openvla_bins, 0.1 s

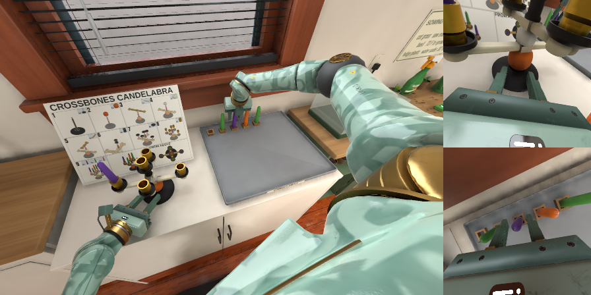R 62 -149 769, -6 34 94, 99 -9 10, 38. L -244 168 556, 27 -48 84, 96 21 -19, 41. Base. Head -37 48. Camera 551, 0 -67 -74

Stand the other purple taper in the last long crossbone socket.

127 129 129 128 128 128 89 128 128 128 128 128 128 93 128 128 128 128 128
